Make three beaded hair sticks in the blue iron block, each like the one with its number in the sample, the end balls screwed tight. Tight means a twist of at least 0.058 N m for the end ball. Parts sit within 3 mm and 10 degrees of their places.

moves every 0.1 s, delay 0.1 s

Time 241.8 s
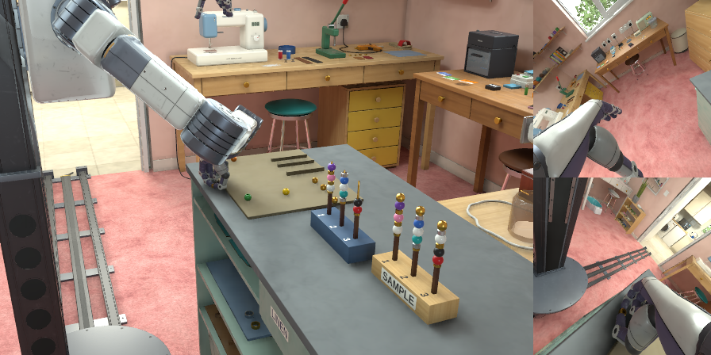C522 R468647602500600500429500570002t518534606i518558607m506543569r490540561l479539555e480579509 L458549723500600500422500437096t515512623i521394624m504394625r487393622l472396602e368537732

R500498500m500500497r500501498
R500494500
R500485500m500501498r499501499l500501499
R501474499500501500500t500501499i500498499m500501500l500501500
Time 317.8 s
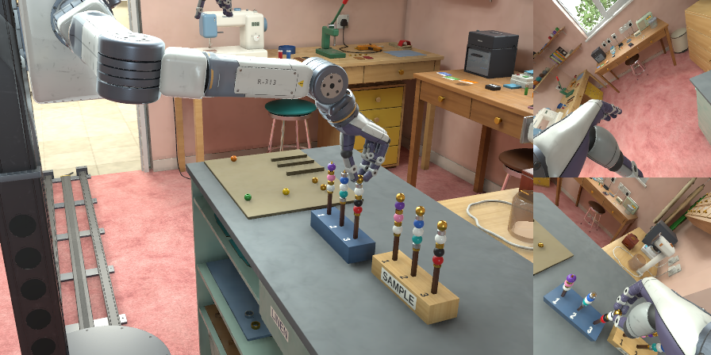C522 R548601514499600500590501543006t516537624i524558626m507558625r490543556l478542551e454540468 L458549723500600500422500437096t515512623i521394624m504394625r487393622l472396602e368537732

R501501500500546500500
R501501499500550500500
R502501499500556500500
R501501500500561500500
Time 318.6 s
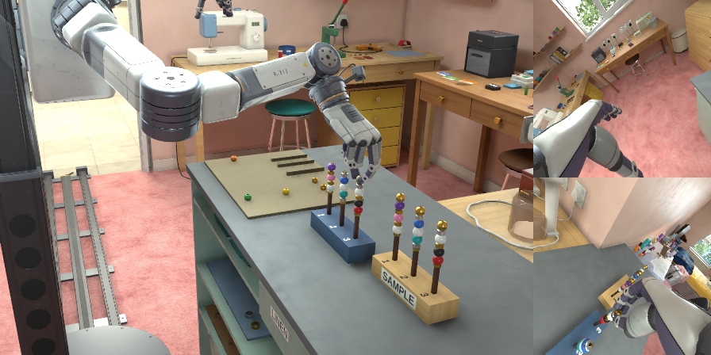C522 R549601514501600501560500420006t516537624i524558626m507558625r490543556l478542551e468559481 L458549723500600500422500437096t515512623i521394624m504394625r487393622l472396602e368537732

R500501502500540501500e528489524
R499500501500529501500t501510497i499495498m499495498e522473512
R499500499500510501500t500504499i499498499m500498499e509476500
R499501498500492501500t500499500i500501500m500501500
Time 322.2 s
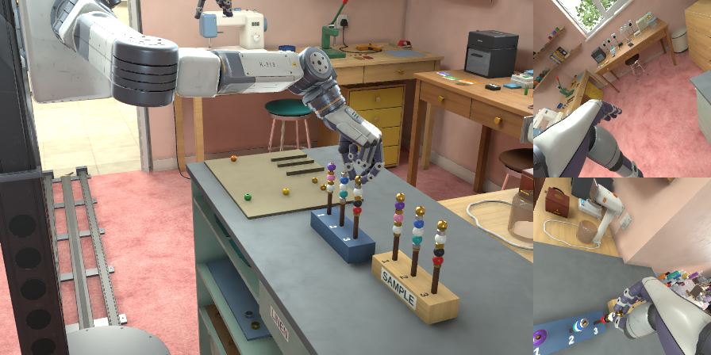C522 R548601514500600501591500459005t515536624i523555625m506559625r490541558l479540552e461544472 L458549723500600500422500437096t515512623i521394624m504394625r487393622l472396602e368537732

R501500500499559501500
R500500500500560501500
R500500501500550502500r499501499l500501499
R499500501500538502500m500493497
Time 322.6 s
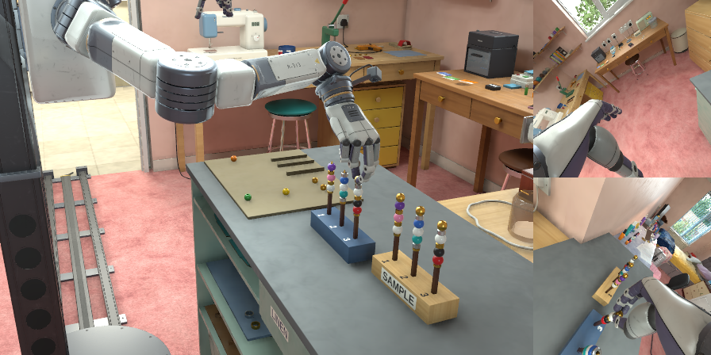C522 R549601514501600501538500408005t515536624i523554625m506559625r490542557l478541551e474553484 L458549723500600500422500437096t515512623i521394624m504394625r487393622l472396602e368537732

R499500501500517502500t500506498i500498499m500497498
R499500500500498501500t500499500i500501500m500501500r501499501l500499501
R500500500500476500500t500498500i500503500m500502500e488489483
R500500499500458500500t500496500i500504500m500504500
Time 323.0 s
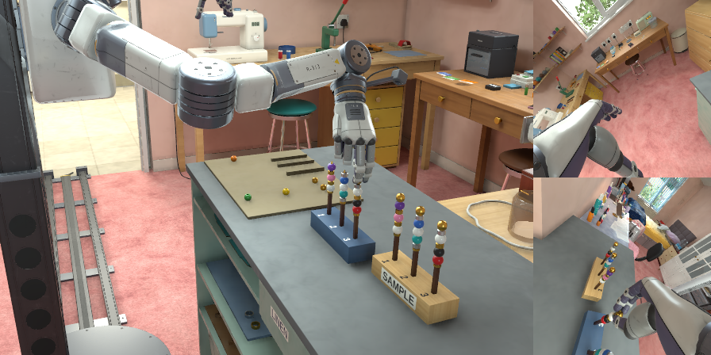C522 R549601514500600500509500400007t515535624i524555625m506560625r490542556l478542551e479556491 L458549723500600500422500437096t515512623i521394624m504394625r487393622l472396602e368537732

R499500499500446500500i500504500
R498501500500441500500i500504500m500502500
R499500501500440500500i500504500r499499504l500500501
R499500501500440500500l501498505
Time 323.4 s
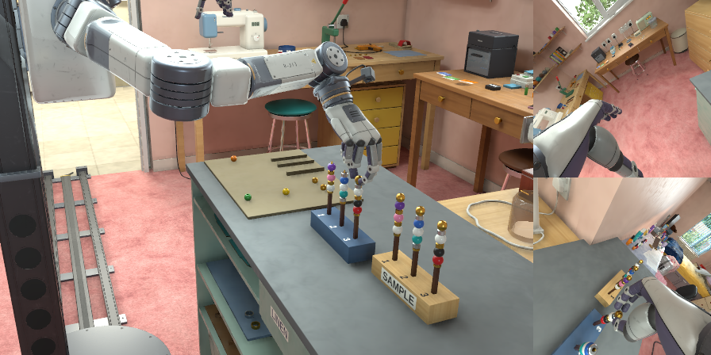C522 R549601514500600500557500418014t515532624i524559625m506563625r491541557l478541552e469549479 L458549723500600500422500437096t515512623i521394624m504394625r487393622l472396602e368537732

R500499500501443499500
R500499500501447499500r500500505l501499503
R500499499501450499500l500500502
R500499499501454499500r500501503
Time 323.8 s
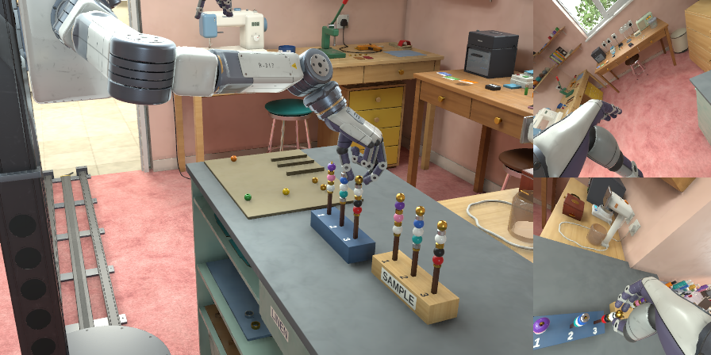C522 R548601514499600499599501488016t515531624i524562625m506563625r490540562l479539556e457541469 L458549723500600500422500437096t515512623i521394624m504394625r487393622l472396602e368537732

R501499499501457499500r500500502l500500502
R502499499501459499500
R502500500501460500500l501500502
R501500500501459500500
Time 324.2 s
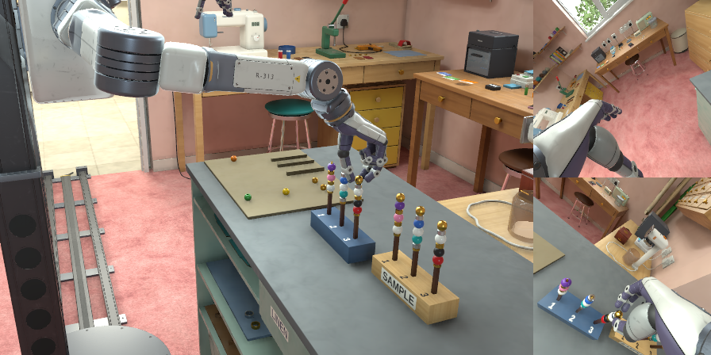C522 R548601514500600499590501544016t515531624i524562625m506563625r490540566l478539558e455538468 L458549723500600500422500437096t515512623i521394624m504394625r487393622l472396602e368537732

R500500500500462499500t500504500i500496500m501495500
R500499500500468499500
R500500501500478500500t500504500i500496500m500495500
R500499500500489500500t500499500i500496500m500499500
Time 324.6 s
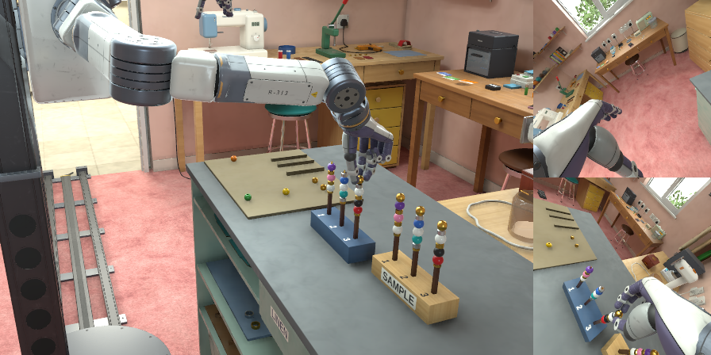C522 R549601514500600500559500581011t515534624i524560625m507560626r490540566l479539560e459542470 L458549723500600500422500437096t515512623i521394624m504394625r487393622l472396602e368537732

R500500500i500496500
Ri500495500
R500500500500500500500i500495500
R500500500500501500500t500503499i500499499m500498499
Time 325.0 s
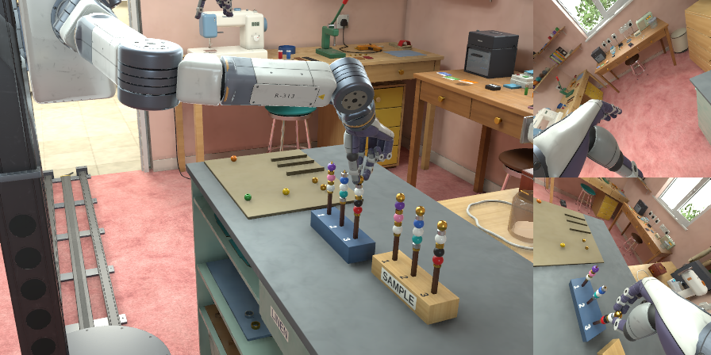C522 R549601514500600500551500586010t515532624i524556626m507559626r490540566l479539560e461544472 L458549723500600500422500437096t515512623i521394624m504394625r487393622l472396602e368537732

R500501500500507500500t501507499i499499499m500496499r500500498l500500498
R500501500500515500500r500500497
R500500500500526500500t501507498i499498499m499496498l500500497
R499500500500534500500t500507498i499497499r500500497
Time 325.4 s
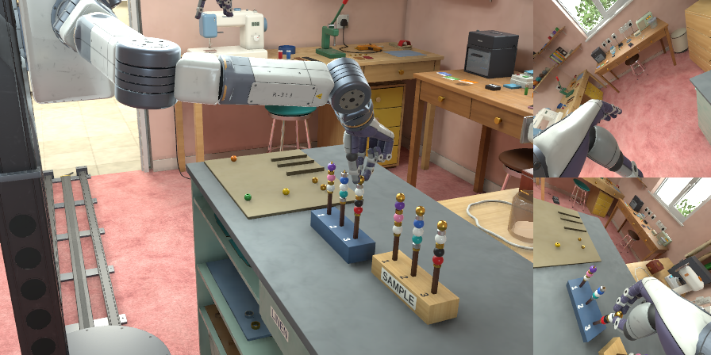C522 R549601514500600500558500582007t515534624i523554625m507558626r490540564l479539558e460543471 L458549723500600500422500437096t515512623i521394624m504394625r487393622l472396602e368537732

R499501500500539500500t500508497i499496498m499495497r500500497l501501497
R500501500501540500500r500500497
R500501501501541500500t501510497m500494498r500500497l501501498
R500500500500541500500t501511497i499496499m500494498r500501497l500500498
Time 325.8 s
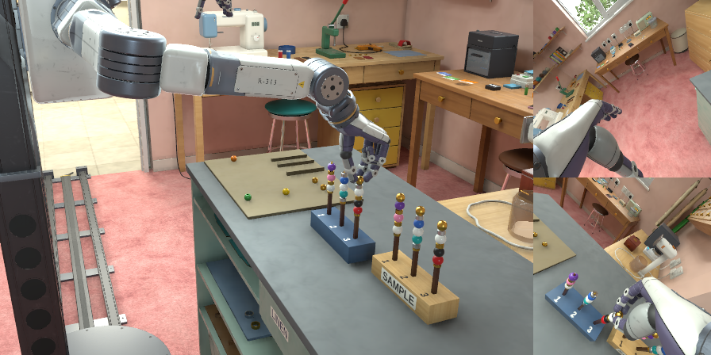C522 R548601514500600500589500547006t515535624i523553624m506558625r490540561l479540555e455539468 L458549723500600500422500437096t515512623i521394624m504394625r487393622l472396602e368537732

R500500500500545500500l500500498
R501500500500548500500m500493497r500501498l500500498
R502500500500552500500e523514513
R502500500500556500500
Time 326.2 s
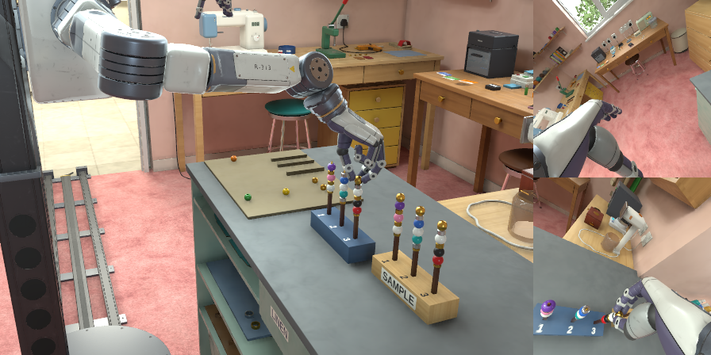C522 R548601514500600500600500492005t515535624i523553625m506558625r490541558l479540553e456540469 L458549723500600500422500437096t515512623i521394624m504394625r487393622l472396602e368537732

R502500500500558500500r499501499l500501499
R501501500500559500500
R500501500500559501500
R500500500500560501500t501511497m500492497r500501499
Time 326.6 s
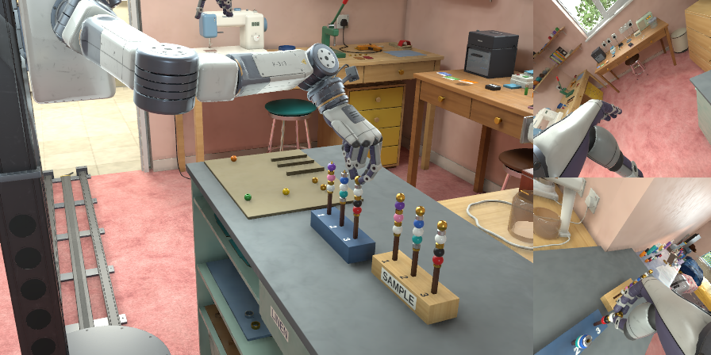C522 R549601514501600501575500434006t515535624i523553625m506558625r490541557l479541552e468548477 L458549723500600500422500437096t515512623i521394624m504394625r487393622l472396602e368537732

R499500501499551502500
R499500501499536502500t501510497i500496499m499493497l500501500
R499501501500515501500t500505499i500498500m499497499l500501500
R499501500500495501500t500499500i500501500m500501500r500499500l500499500
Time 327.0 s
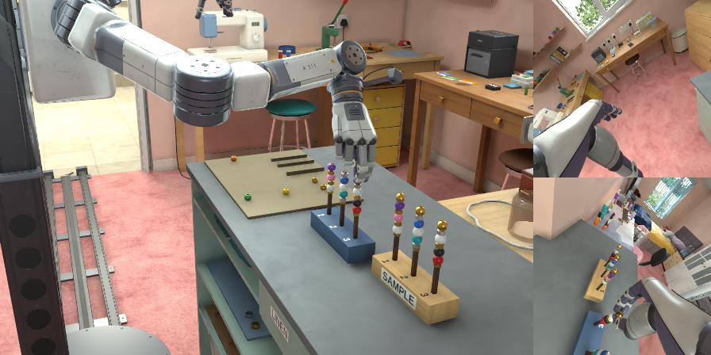C522 R549601514501600500515500401006t515535624i523553625m507558625r490542556l478541551e479555490 L458549723500600500422500437096t515512623i521394624m504394625r487393622l472396602e368537732

R499501500500474500500t500497500i500503500m500503500l500499500
R499501499500456500500t500496500i500505500m500504500
R500501500500445500500
R500500500500441500500t500499500i500505500r500500501l501500501
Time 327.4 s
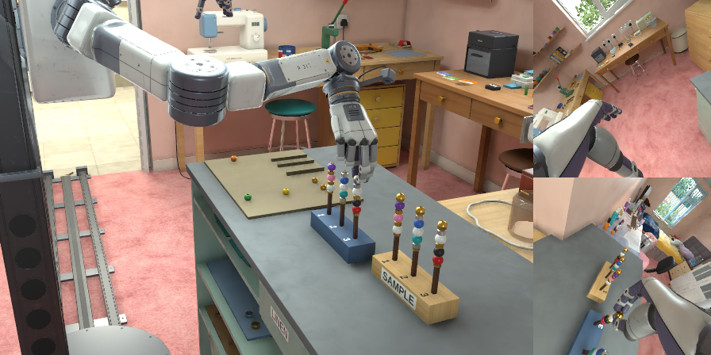C522 R549601514500600500534500406011t515532624i523556625m506561625r490541556l478541551e475553485 L458549723500600500422500437096t515512623i521394624m504394625r487393622l472396602e368537732

R499499500500441500500i500504500r500500504l500500503
R499499500500441500500i500504500r500499504l501499503
R499499500501443500500r500499506l501498506
R500499500501447499500
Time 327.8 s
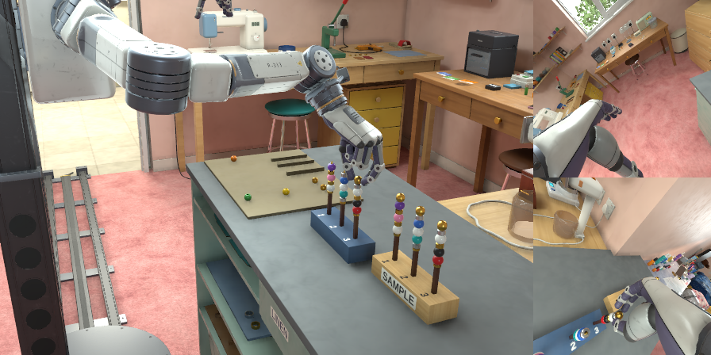C522 R549602514499600499590500456016t515531624i523561625m506563626r490541559l478541554e462545472 L458549723500600500422500437096t515512623i521394624m504394625r487393622l472396602e368537732

R501499500501451499500r500500504l500500503
R501499500501455499500r500500502l500500502
R501499499501457499500r500500502
R501498499501459499500
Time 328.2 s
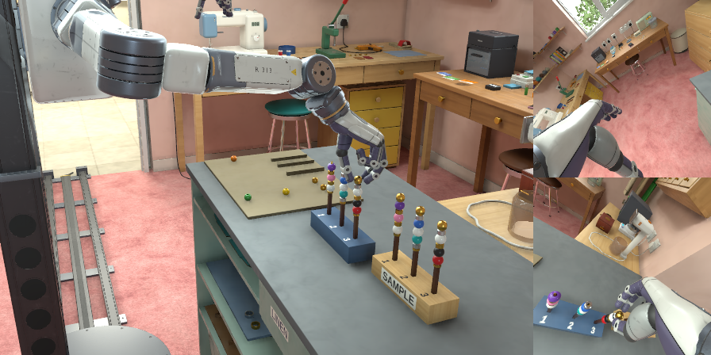C522 R548602514499600499598501520016t515531624i523562625m506563626r490540564l479539558e455539468 L458549723500600500422500437096t515512623i521394624m504394625r487393622l472396602e368537732

R502499499501459499500r500500501
R501499500501460500500
R501500500501463500500t500505500i500496500m500494500
R501499501500469500500e514509509
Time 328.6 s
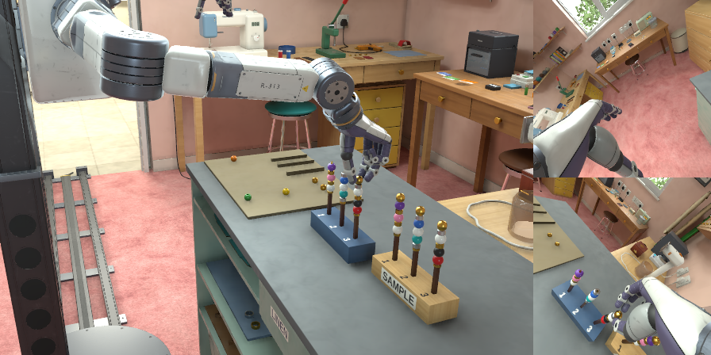C522 R548601514500600500578500562016t515531624i523562625m506563626r490540566l479539559e457540469 L458549723500600500422500437096t515512623i521394624m504394625r487393622l472396602e368537732

R500500501500480499500t500505500i500496500m500494499
Rt501500500i500496500m500499499
R499501499500503500500i500496500
R500500500500512501500i500495500
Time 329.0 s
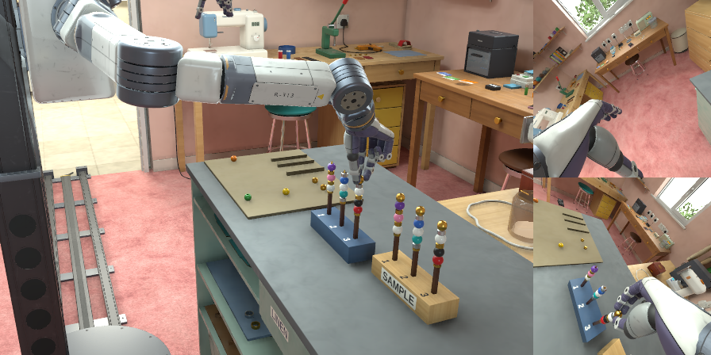C522 R549601514501600500552499586009t515534625i524558625m506558626r490540566l479539559e461543471 L458549723500600500422500437096t515512623i521394624m504394625r487393622l472396602e368537732

R500500499500522501500t500506498i500500499m500498499
R500501500500531500500t500512497i499499499m500496499r500500498l500500498
R499501500500538500500t501510497r500500497l501500497
R499500501500540500500t501509498i499497499m500495498
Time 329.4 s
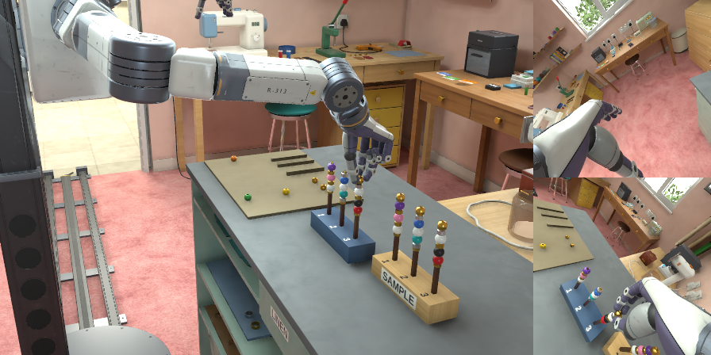C522 R549601514499600500567500574008t515534624i524556625m506558625r490540566l479539559e457540469 L458549723500600500422500437096t515512623i521394624m504394625r487393622l472396602e368537732

R500500501500541500500t501509497i499495498m500494497r500500497l501501497
R501501501500540500500t501511497i499494498m500493497r500500497
R501501500500543500500t501512496l500500498
R501500500500547500500r500500497l500500498
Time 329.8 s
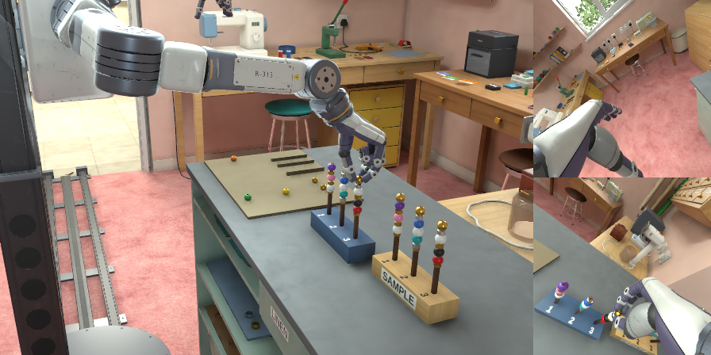C522 R548601514499600500597501526007t515535624i523557625m506558625r490540561l479540555e455538468 L458549723500600500422500437096t515512623i521394624m504394625r487393622l472396602e368537732

R501500500500551500500l500500498
R501500500500556500500r500501497l500501498
R501500500500558500500e534523524
R501500500499559500500
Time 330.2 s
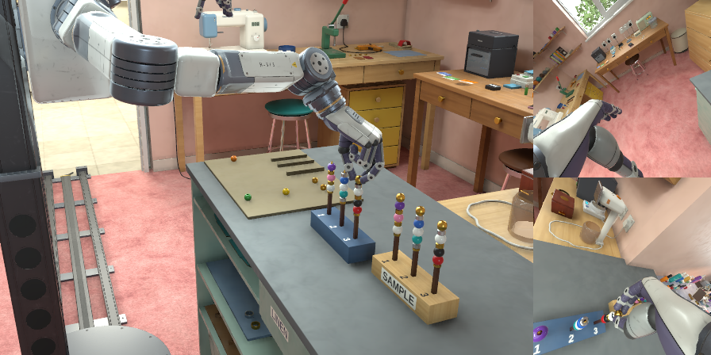C522 R548601514500600501593501463006t515536624i524557625m506558625r490540558l479540553e460543471 L458549723500600500422500437096t515512623i521394624m504394625r487393622l472396602e368537732

R501500500499559500500m499493497r499501499l500501499
R500501500500559501500
R500500500500553501500
R499500500500541502500r500501499
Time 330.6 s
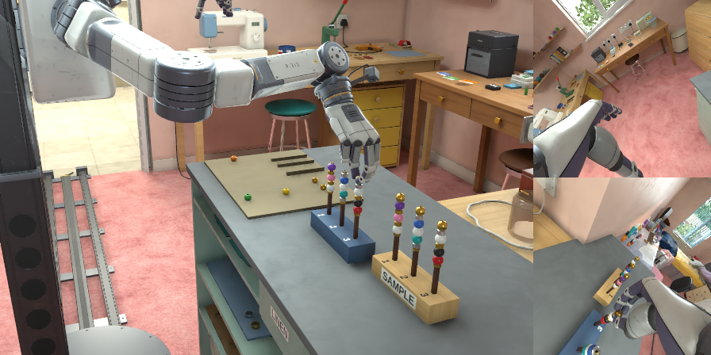C522 R549601514501600501542500409006t515536624i523557625m506558625r490541557l478541551e474552483 L458549723500600500422500437096t515512623i521394624m504394625r487393622l472396602e368537732

Rt501507498i499497499m500496498e514504517
R499500500500501501500t500501500i500499500m500499500r500499500
R499500500500480500500t500498500i500502500m500502500r500499501
R499501500500461500500t500496500i500504500m500504500
